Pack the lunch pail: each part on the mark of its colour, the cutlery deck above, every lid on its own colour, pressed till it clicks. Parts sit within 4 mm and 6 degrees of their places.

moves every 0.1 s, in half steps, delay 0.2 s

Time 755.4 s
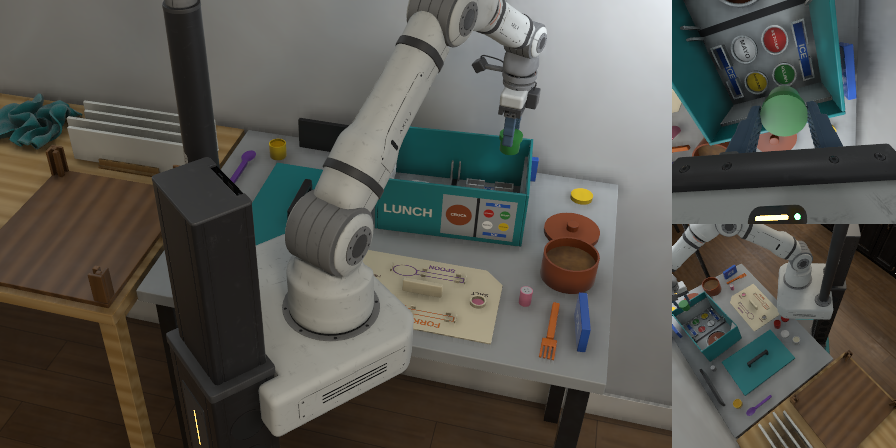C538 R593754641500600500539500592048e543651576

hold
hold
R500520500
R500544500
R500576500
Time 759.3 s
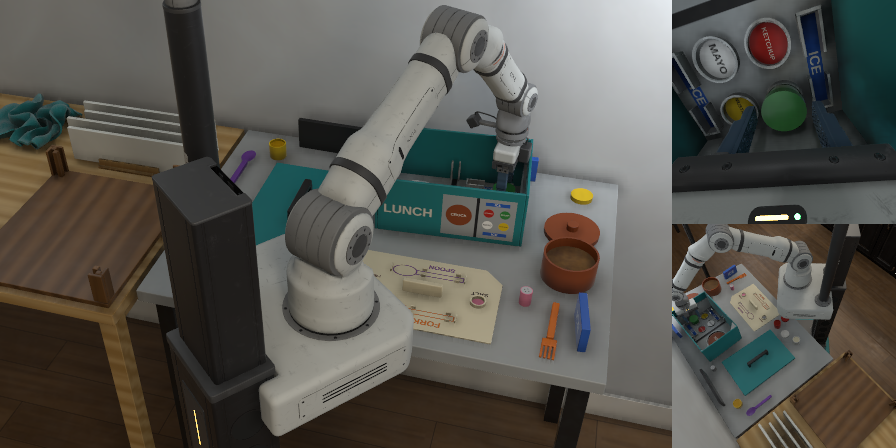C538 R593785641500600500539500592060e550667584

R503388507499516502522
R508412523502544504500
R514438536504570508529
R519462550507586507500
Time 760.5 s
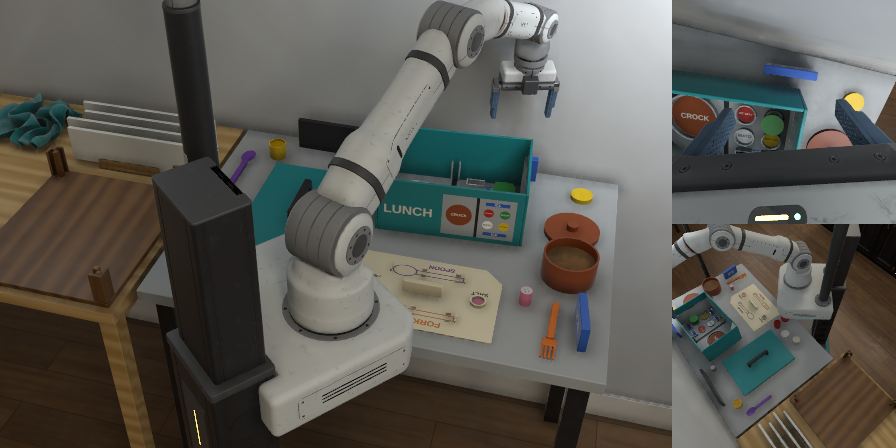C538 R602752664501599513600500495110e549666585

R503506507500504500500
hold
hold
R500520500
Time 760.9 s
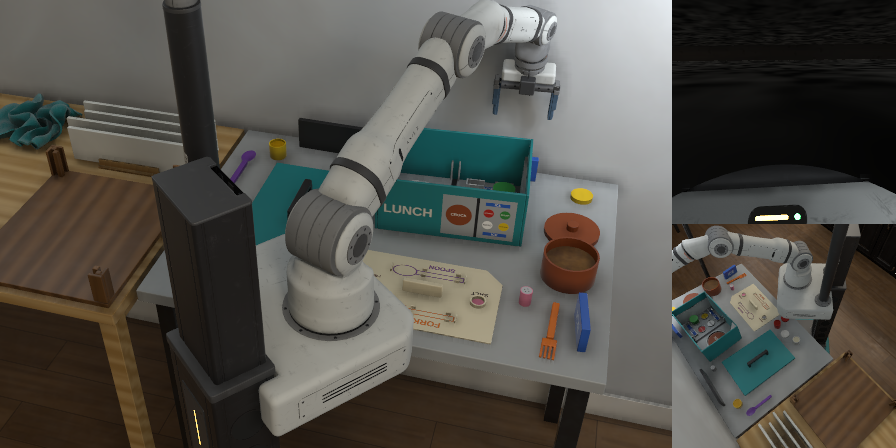C538 R604755669503599515598500479110e550672588

R500544503
R502572504
R503586507
R502594504
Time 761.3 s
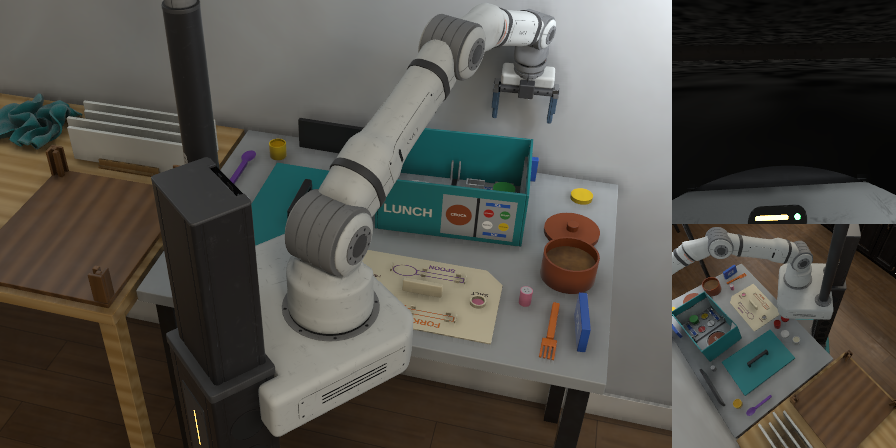C538 R604759669503599514598500479110e550674588

R500592500
R500574500
R498552499501498498497
R500534500
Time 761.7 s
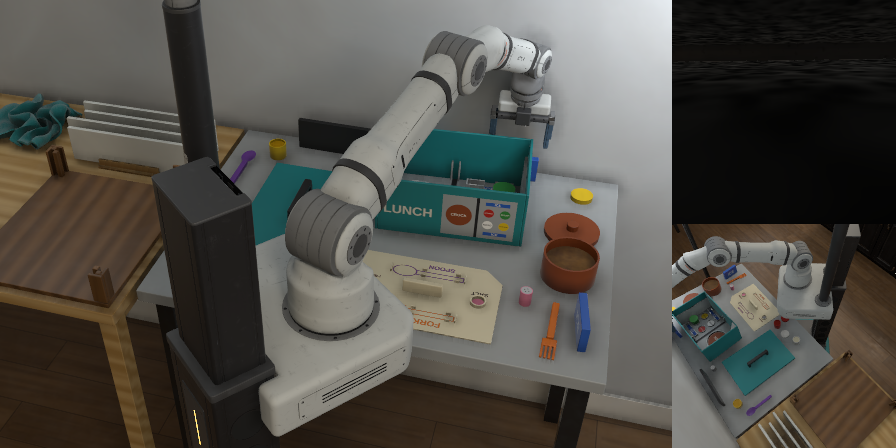C538 R605777670503599514598500479110e552684592

R498524499
R500514500
hold
hold
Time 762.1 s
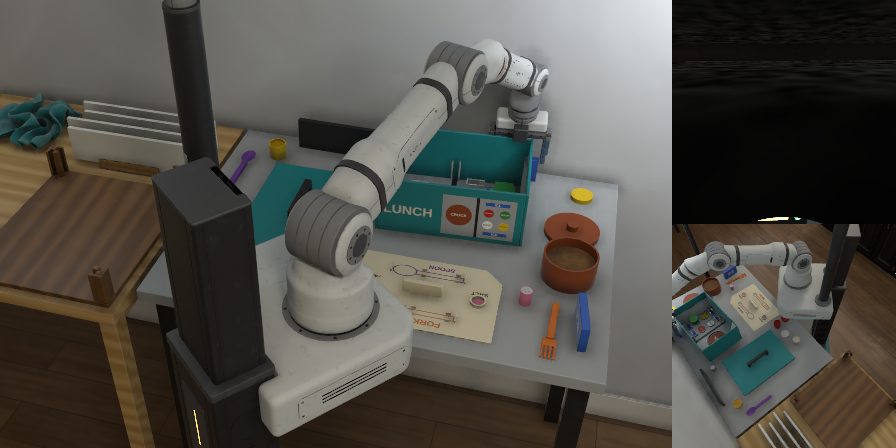C538 R605786670504599515598499480107e553688593

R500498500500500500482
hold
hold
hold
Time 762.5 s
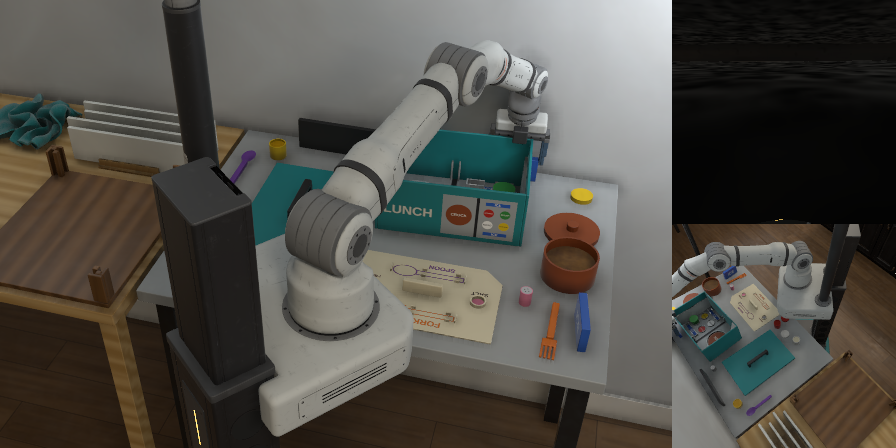C538 R605787670504599515598499480100e553689593

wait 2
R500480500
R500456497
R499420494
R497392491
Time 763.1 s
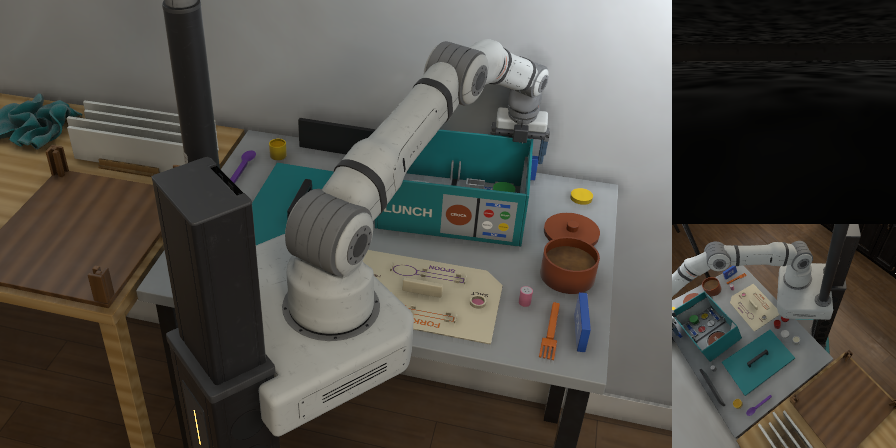C538 R605784670504599515598499480099e553688593

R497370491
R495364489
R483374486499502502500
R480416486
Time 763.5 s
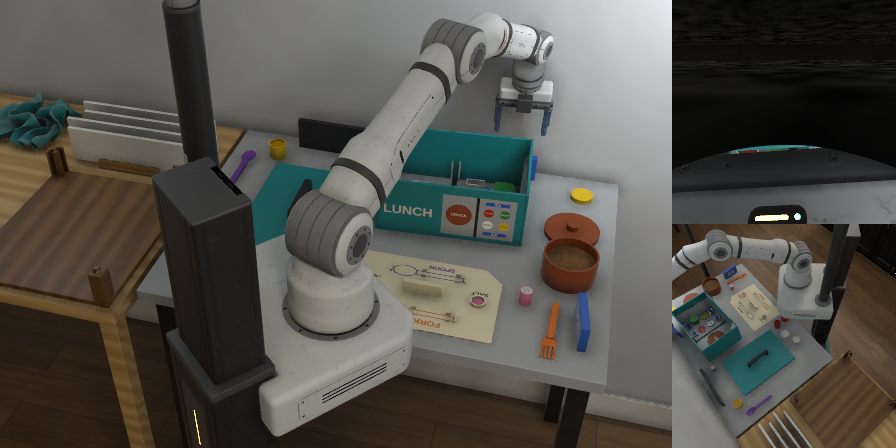C538 R604762668504599515598499480089e551676589

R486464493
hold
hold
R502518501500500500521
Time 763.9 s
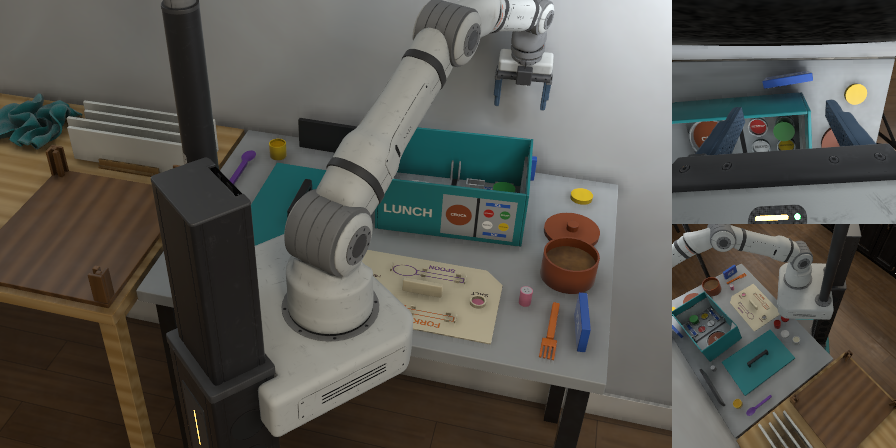C538 R601748666503599515598500479089e547665585

R502538504
R508566513500498500500
R512582521500496500500
R511592520
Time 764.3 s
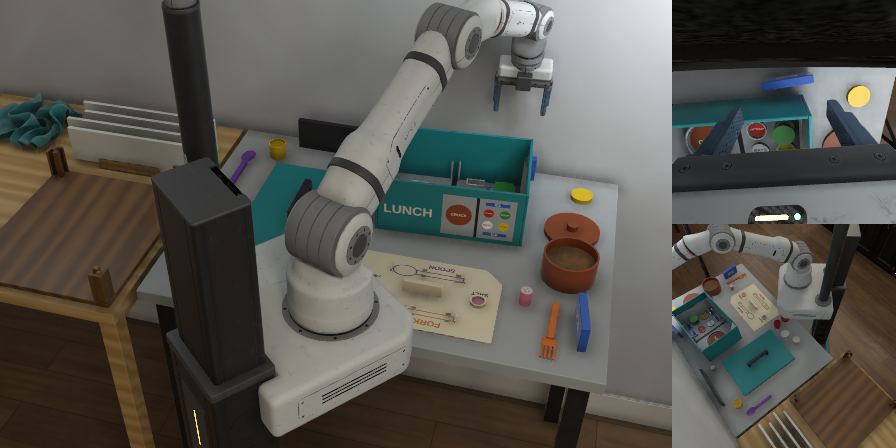C538 R602753667503599514598500479096e548667586

R506594512
R502592504
R500586500
R500570500
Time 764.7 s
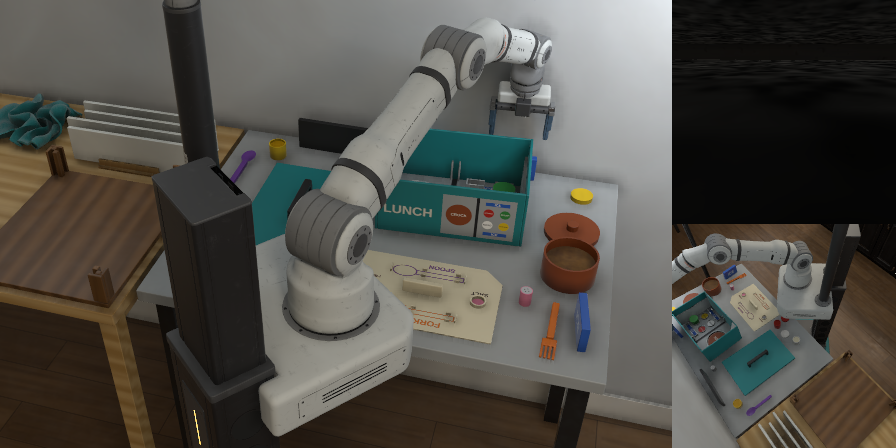C538 R604772670503599514598500481110e551679591

R500552500500500500497
R500532500
R498522499
R500512500
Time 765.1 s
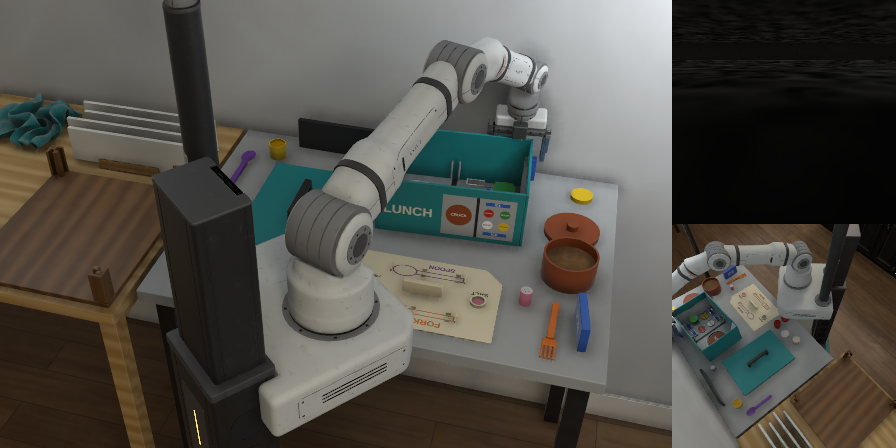C538 R604785670503599514598500481110e553688593

hold
hold
R500498500500500500482
hold
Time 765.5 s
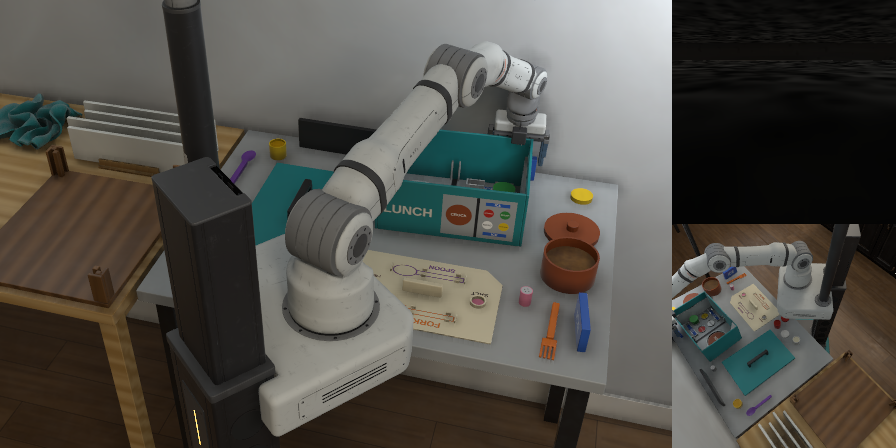C538 R604787670503599514598500481107e553690593

hold
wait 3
R498482499
R500464497
R499448494
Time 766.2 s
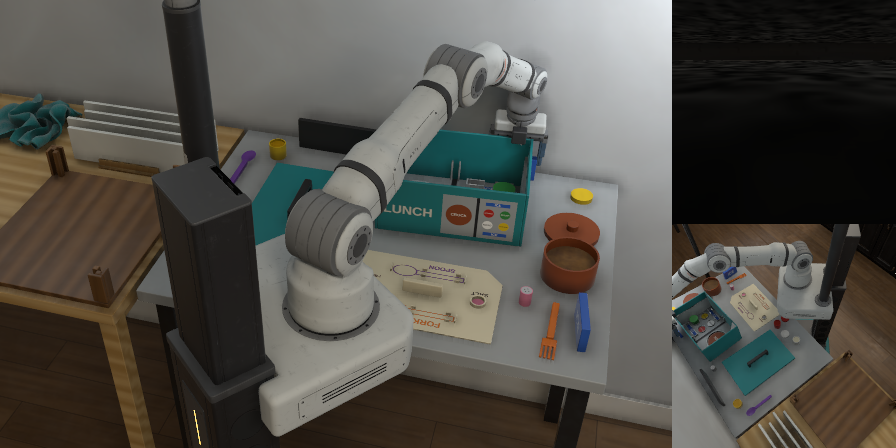C538 R604787670503599514598500481100e553690593

R497442491
R497420493
R498396496
R500382497
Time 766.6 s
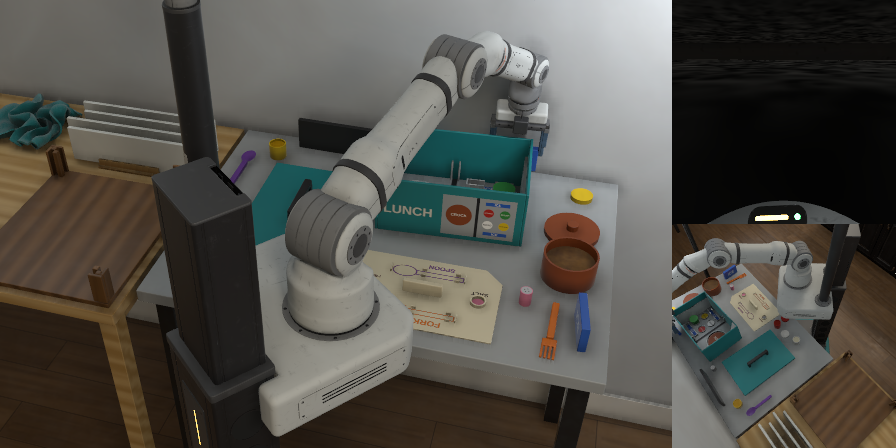C538 R603779669503599514598500481100e552683592

R498382496
R484394489500502500500
R464416475500506500500
R437456454500508500500
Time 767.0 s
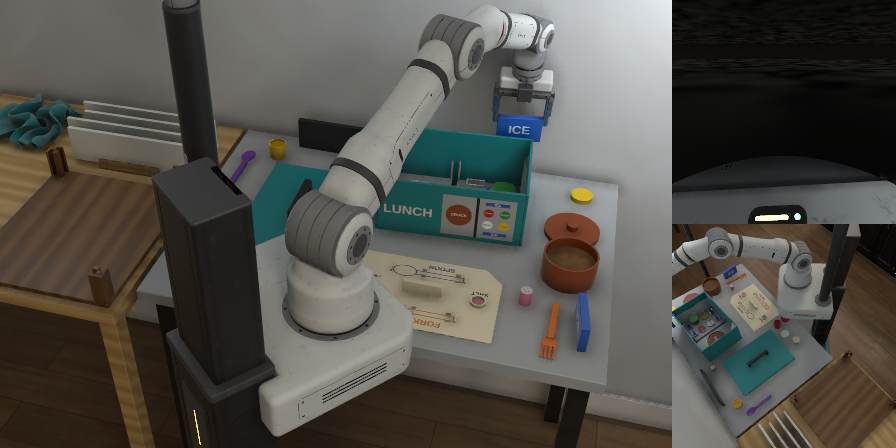C538 R603757669503599514598500481100e550672588

R426492439500508500500
R437520447500506500500
R462526467499504502500
R483522486499502502500
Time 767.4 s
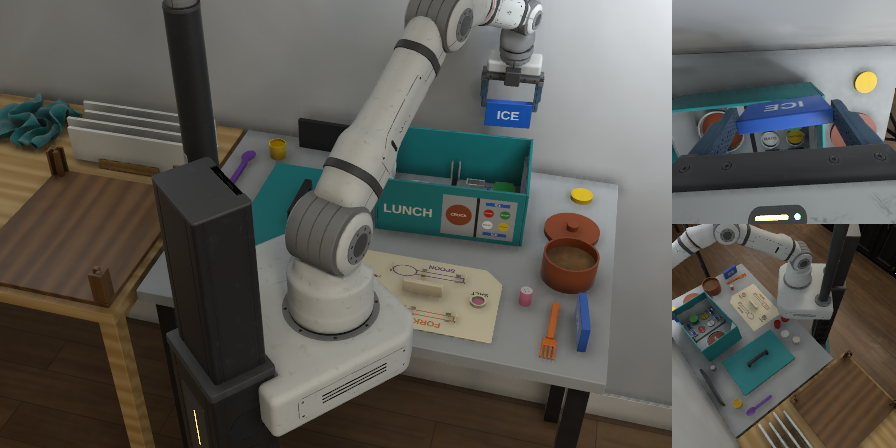C538 R593746660504599515597500476100e542654580

hold
hold
hold
R502520501
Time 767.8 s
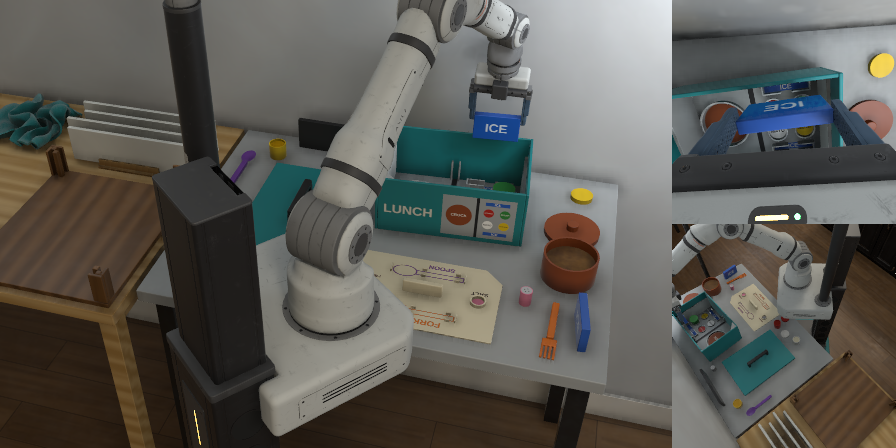C538 R588750656504599514597500474100e539651578

R502542501500502500500
R502572501
R502588501500502500500
R500600500
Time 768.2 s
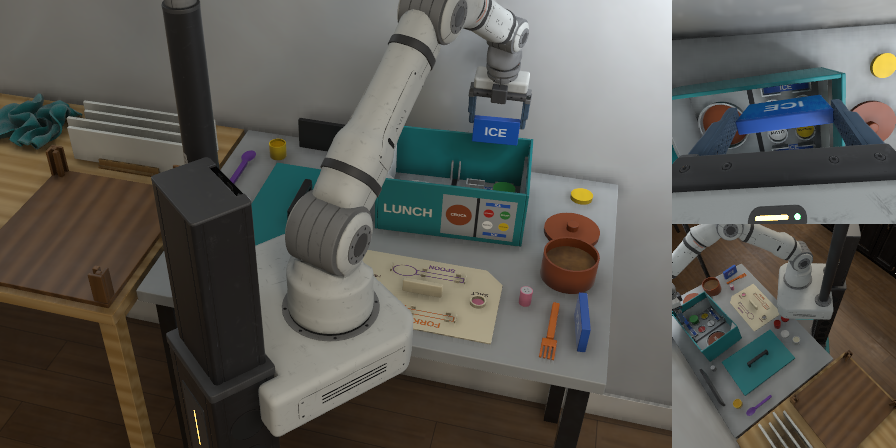C538 R588754656504599514596500474100e540652579

R498596499
R498576499
R498550499
R500522500
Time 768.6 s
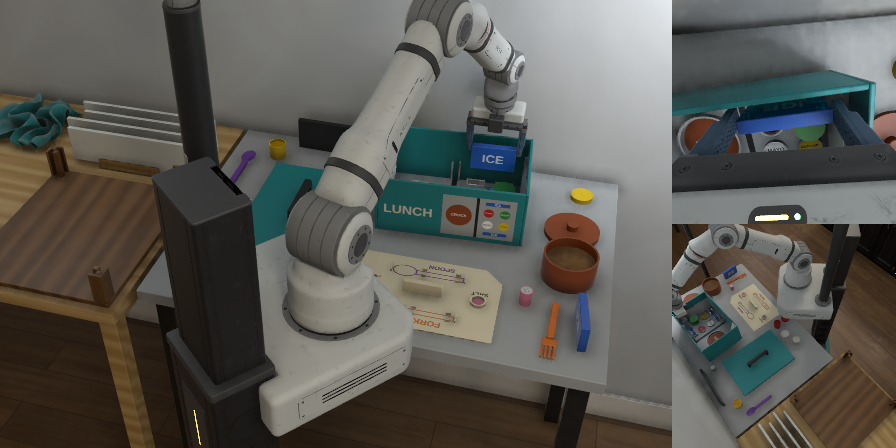C538 R588773656504599514596500473100e544661585

hold
hold
hold
hold
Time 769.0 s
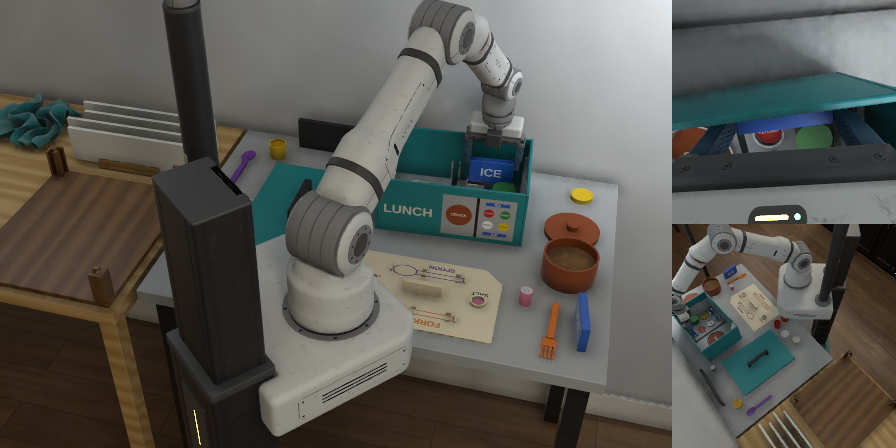C538 R588780656504599514596500473100e545665587

hold
R498500499
R498504499498502499500
R500506500
R500508500
R500508500
R500510497
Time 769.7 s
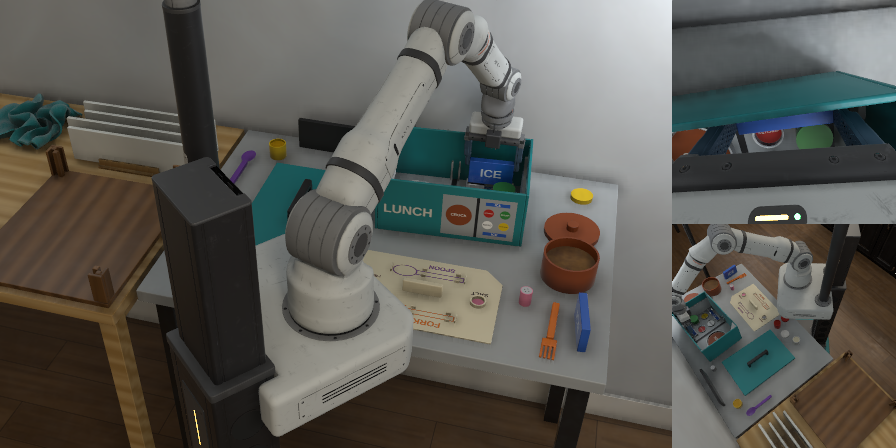C538 R588781656505599514596499472100e545666587

R500510500
R500508500
R500508500
R498508499
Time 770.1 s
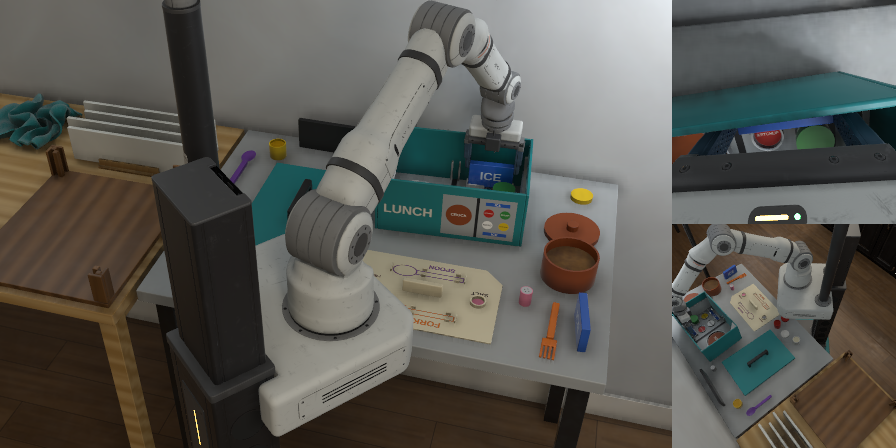C538 R588783656505599514596499472100e545667588

R500508500
R500508500
hold
hold
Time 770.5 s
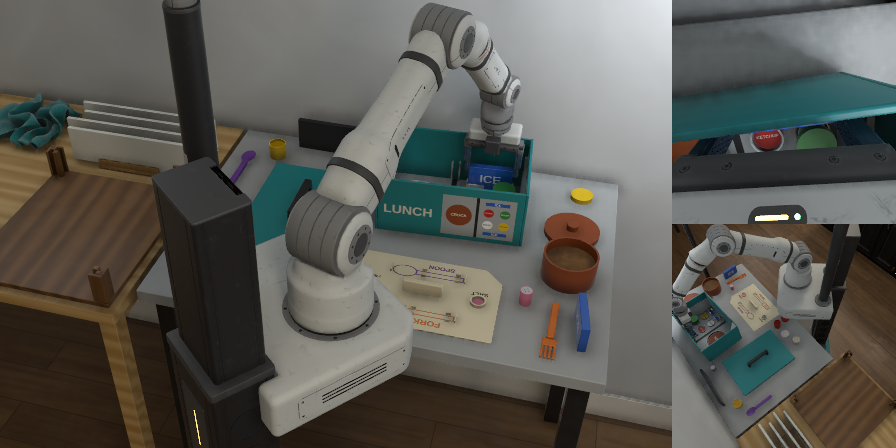C538 R588785656505599514596499472100e546668588

R500502500500500500510
R500502500500500500506
hold
hold
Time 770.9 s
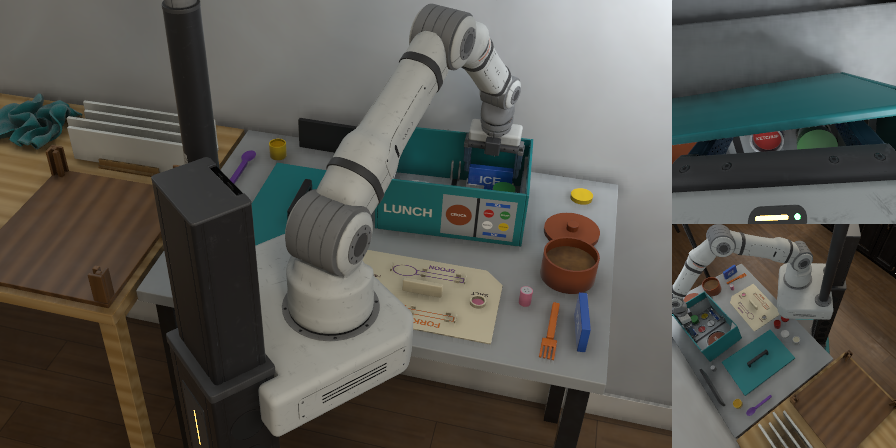C538 R588785656504599514596500472100e546668588

hold
hold
hold
hold
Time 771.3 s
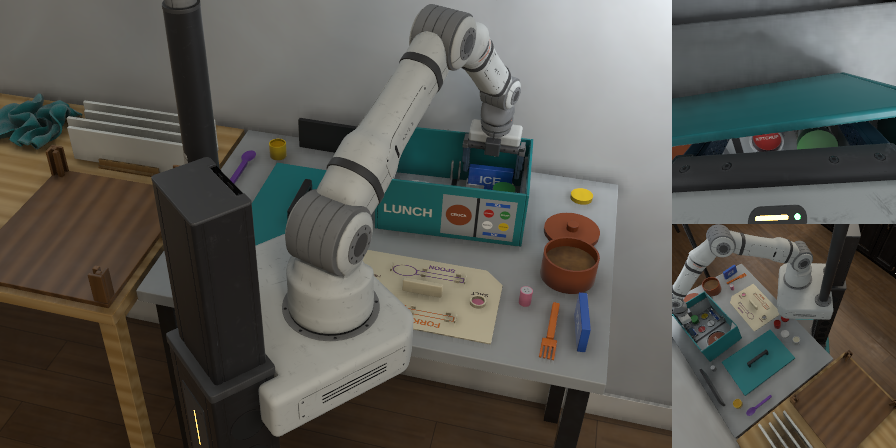C538 R588786656504599514596500472106e546669588

R500482500
R500460500
R500432500
R498414499
R500408500
R500414500
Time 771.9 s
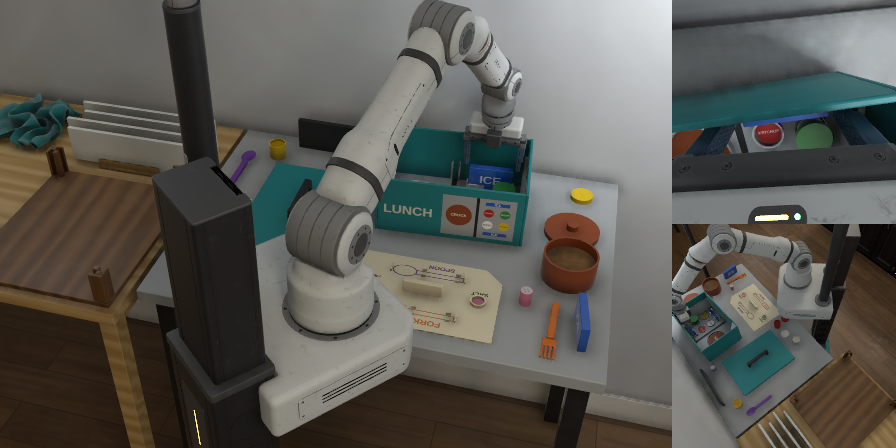C538 R588779656504599514596500472106e545664586

R500434500
R500454500
R500478500
R500492500
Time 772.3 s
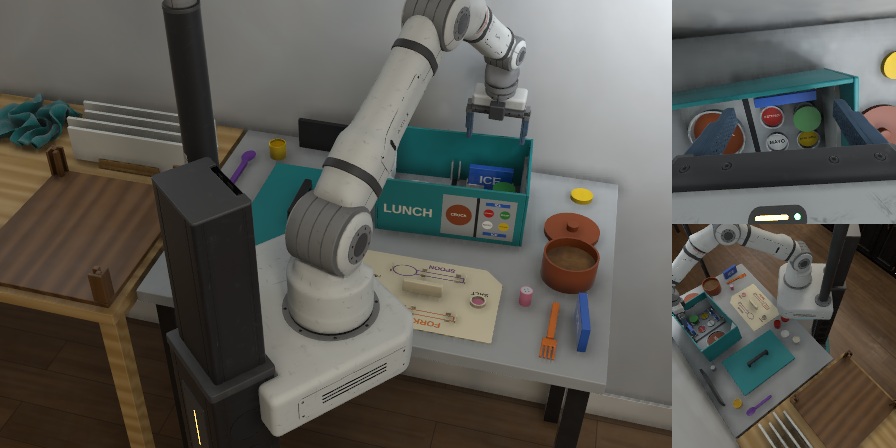C538 R588762656504599514596500472106e541656582

hold
hold
B503500500
B510500500
B518500500
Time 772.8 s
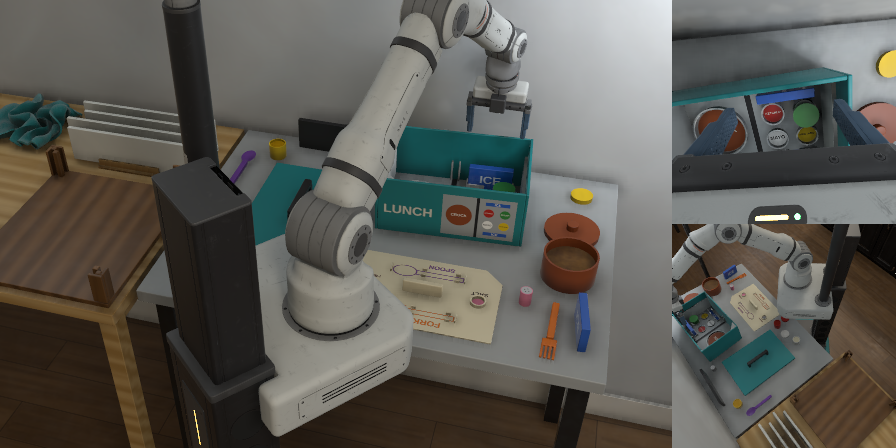C538 R588759656504599514596500472106e541655581

B521500500
B515500500
hold
hold
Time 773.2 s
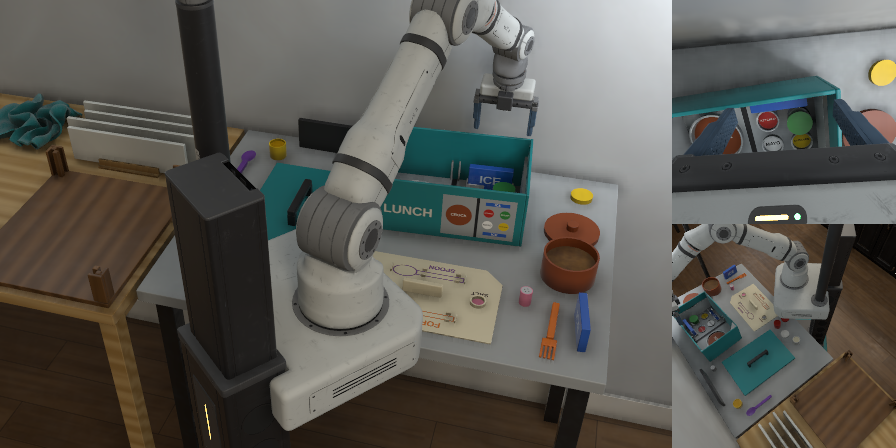C538 R593759660504599514596500472106e546655584

hold
hold
R503480500
R508458496500500500492
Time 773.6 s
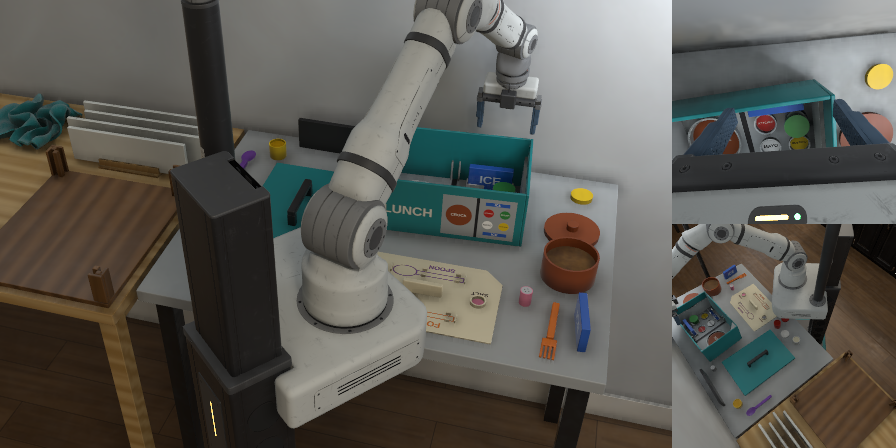C538 R594759660504599514596500472106e547655585

R537452489497498500500
R570468480496494502475
R600498472493492503500
R613524467492490501473
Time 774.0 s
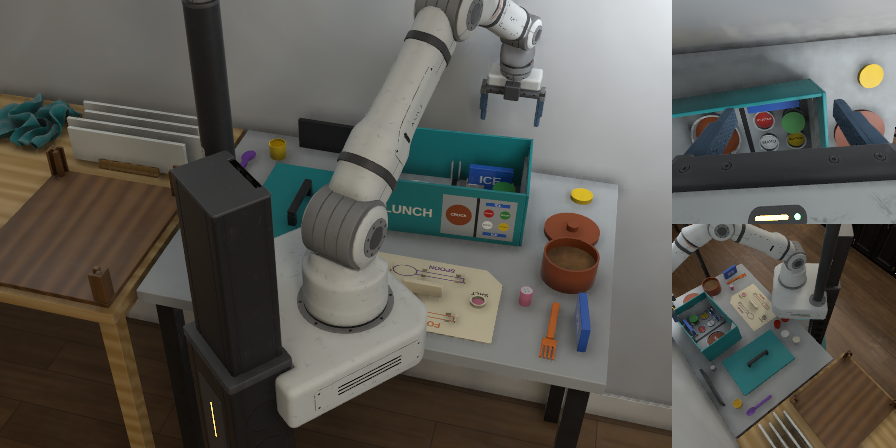C538 R597752659504599513596500473104e547653583

R617548465489488502500
R613564467489488502500
R605580468489488502500
R590592472492488501500
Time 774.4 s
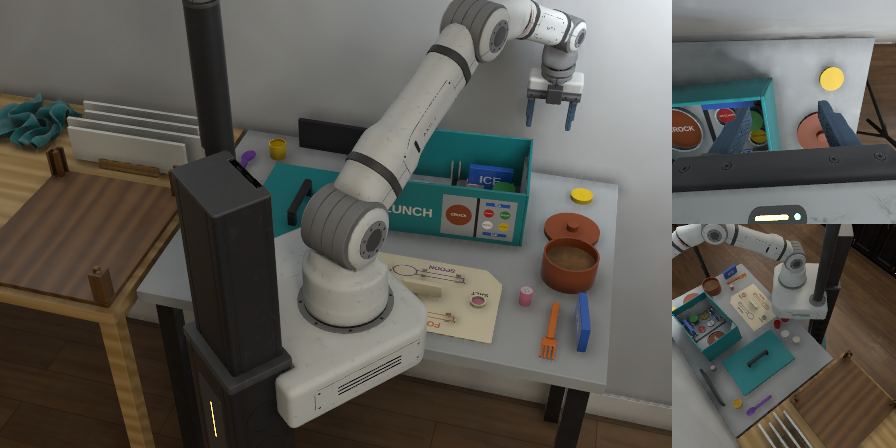C538 R619755653502600508598500479068e560665583

R565604480493492500500
R541606487496494499500
R516586494
R506558499
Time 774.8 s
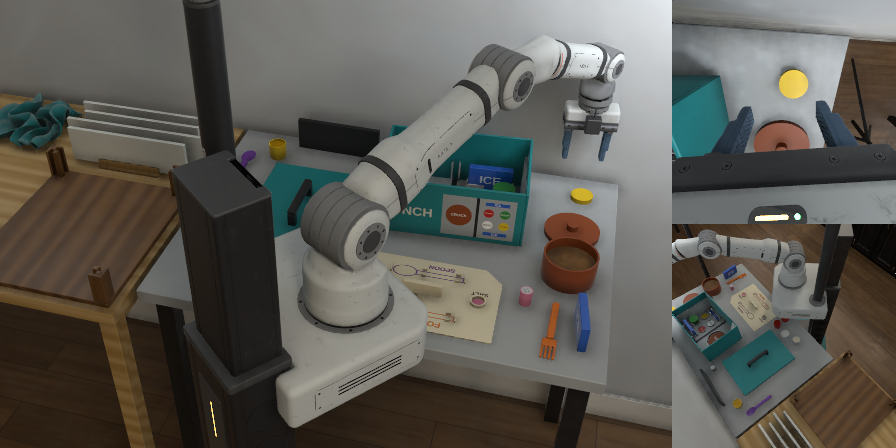C538 R636771648499600501599501487068e573690585

R500526500
hold
R499498502
hold
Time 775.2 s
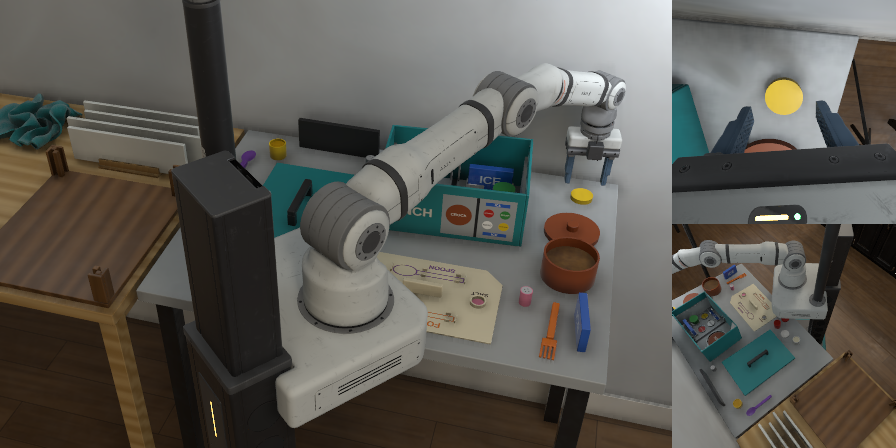C538 R640787647500600500599500488068e575701586

R500502500
R500522500
R500542500500500500489
R499552502
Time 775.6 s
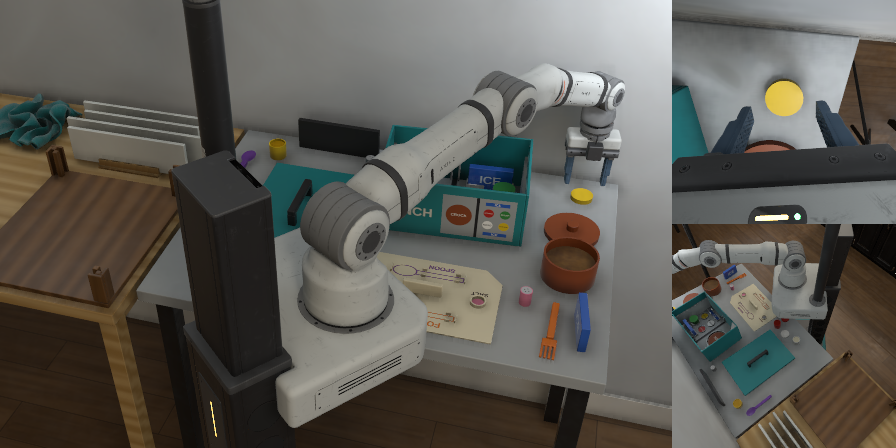C538 R640788647500600500599500488068e575700586

R500546503
R500528500
R500510500
hold
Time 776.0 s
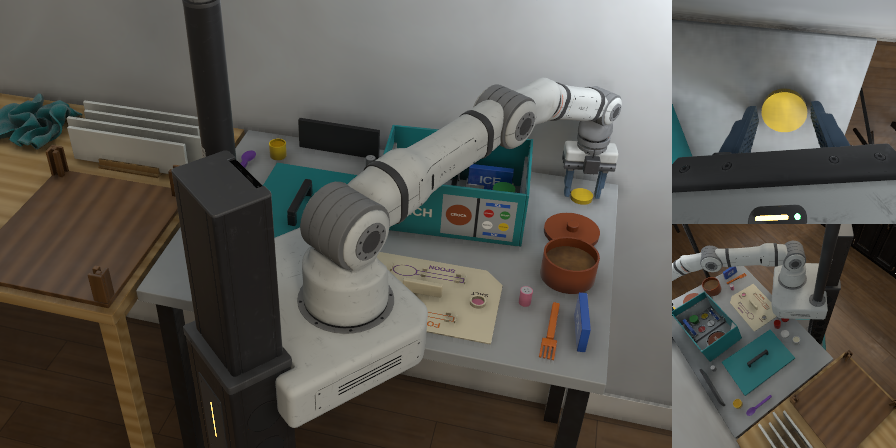C538 R640797648500600500599500488057e576708587

R498498499500500500482
hold
hold
hold
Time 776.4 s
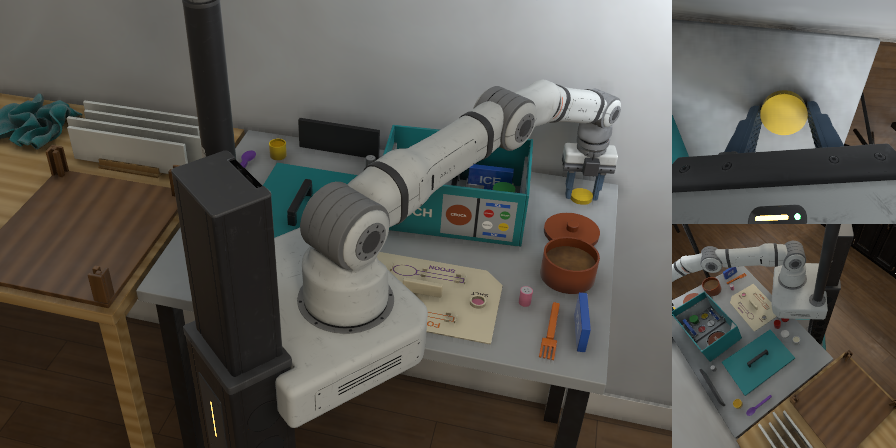C538 R640798648500600500599500488049e576709587

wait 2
R500476500
R500448500
R500408500
R497384500
R491368503
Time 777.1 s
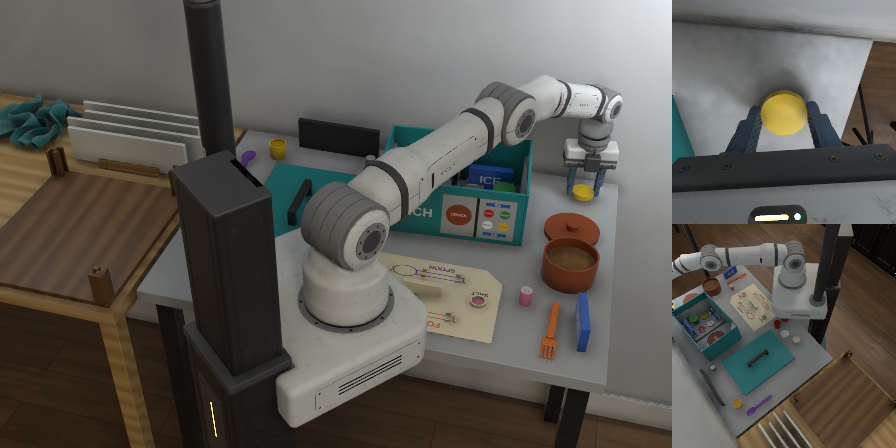C538 R640795648500600500599500488048e576705587

R477374506
R443390516
R408412526
R381436534
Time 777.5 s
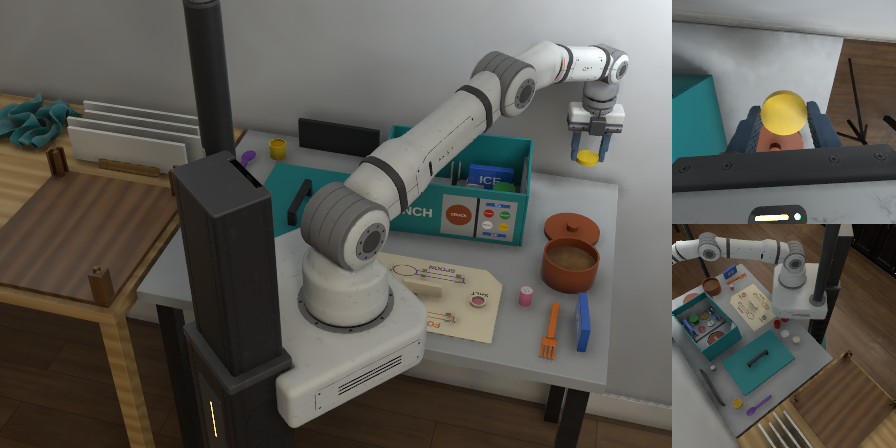C538 R638769648500600500599500488048e573688585

R370456536
R367472537
R366480538
R364486537
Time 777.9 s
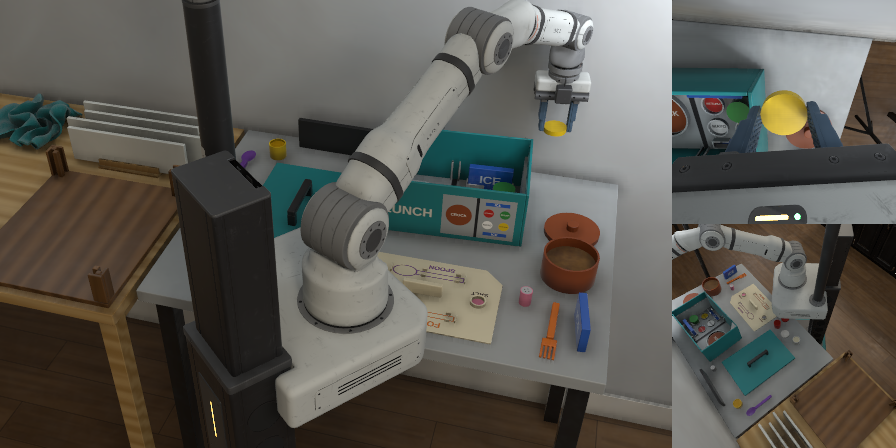C538 R616755654500600500599500488048e559667586

R364490537
R364496537
R363500539
R363504539
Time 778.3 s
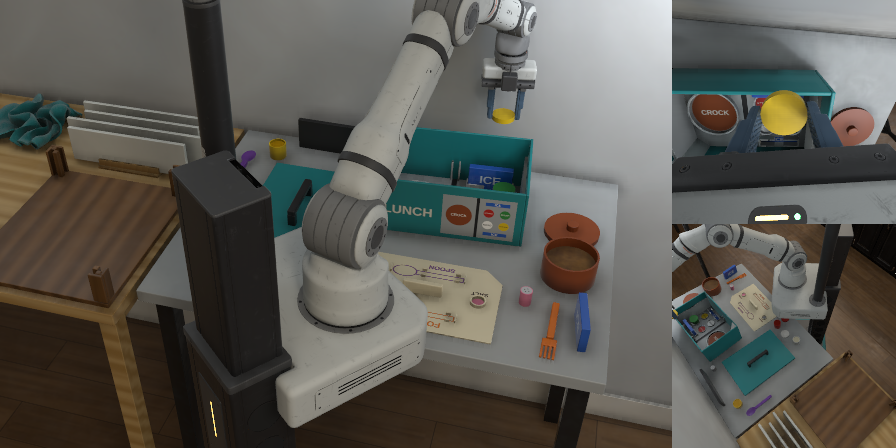C538 R588751662500600500599500488048e544656588

R364506537
R366510538
R366512538
R364514537
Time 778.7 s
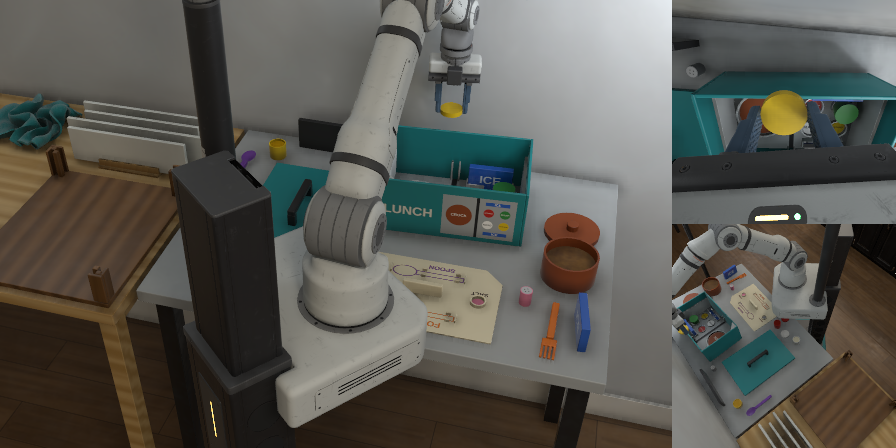C538 R560752669500600500599500488048e531652591

R364516537
R366520538500500500500
R368524540
R368526540
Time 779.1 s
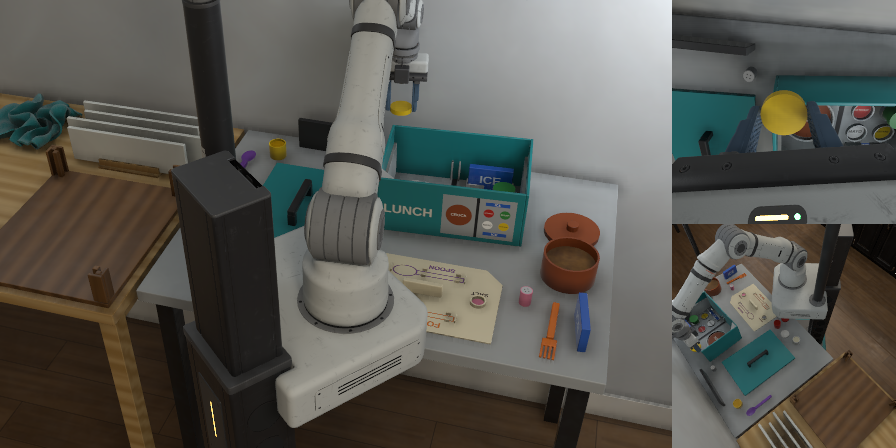C538 R533755677500600500599500488048e518653596

R367526537
R367530537
R370534536
R370540536
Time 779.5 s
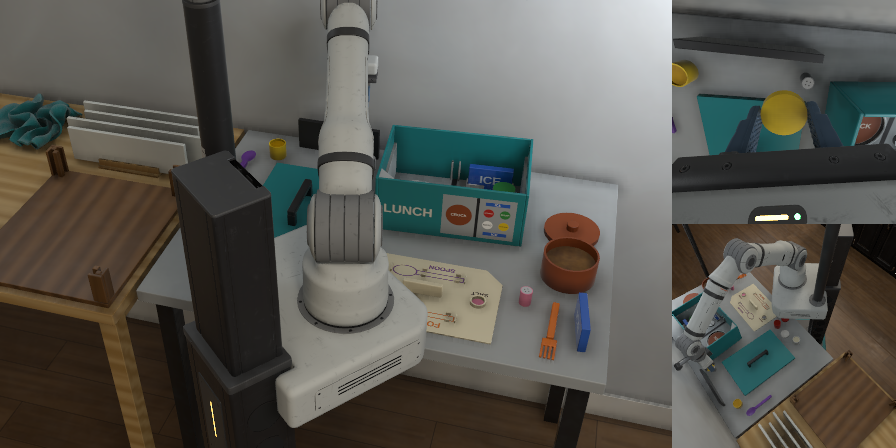C538 R505760684500600500599500488048e504659602

R373544536
R382554533
R396558530
R430556520
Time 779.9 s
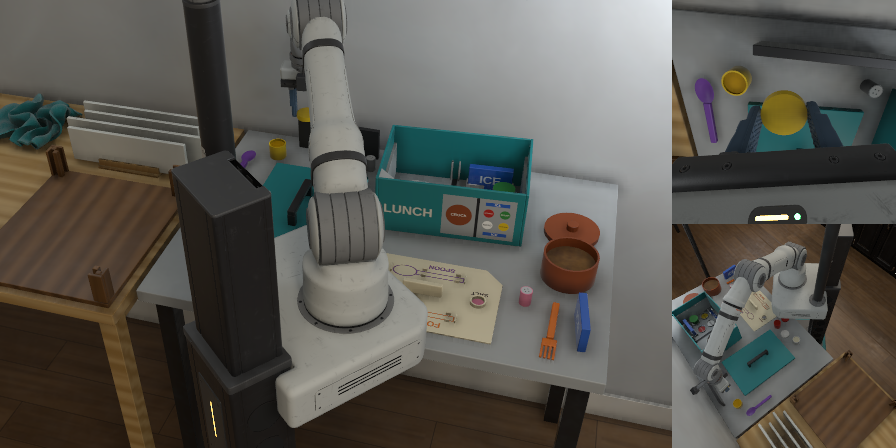C538 R479768691500600500599500488048e490671608

R462546513
R488526504
hold
R500498500
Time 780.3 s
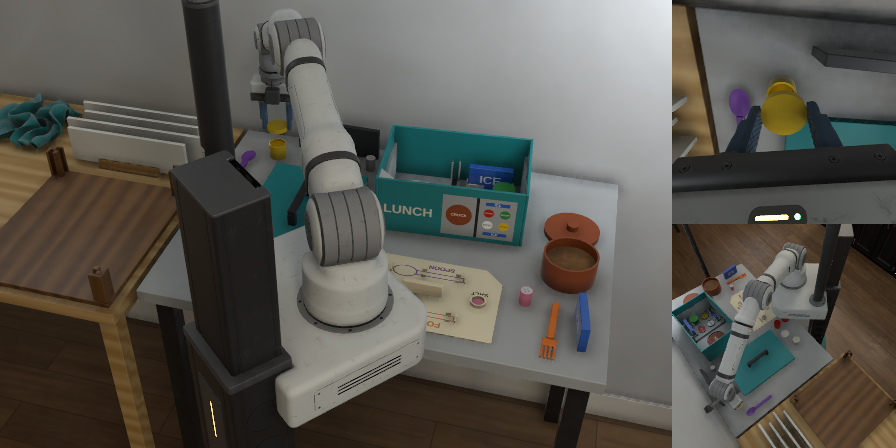C538 R463779696500600500599500488048e482685612

hold
R502502501
R502516501
R501530498
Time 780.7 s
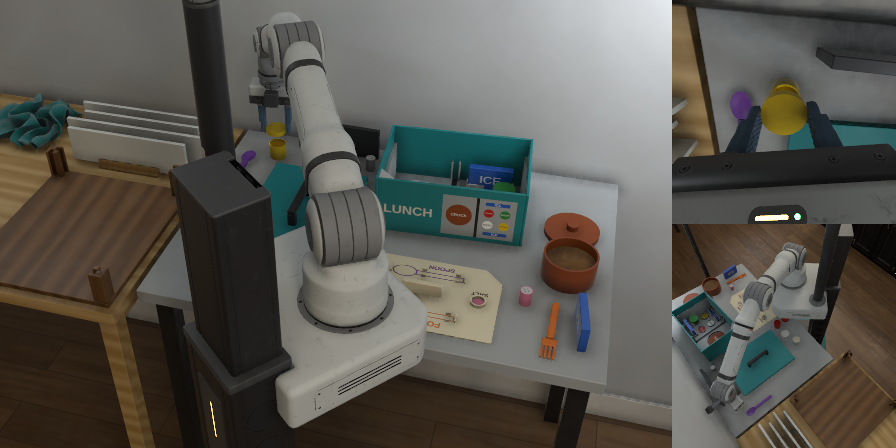C538 R462780696500600500599500488048e482685612

R501536498
R500530500
R500524500
R500520500
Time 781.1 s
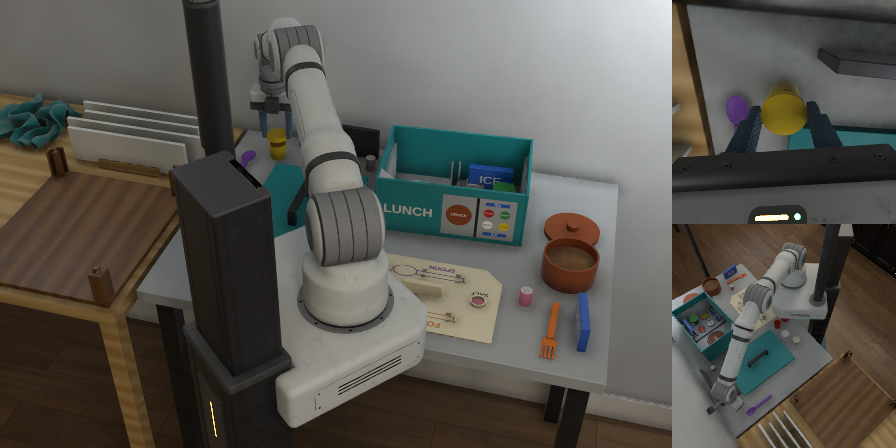C538 R463785696500600500599500488048e482688613

R500518500
R500518500
R500520500
R501526498
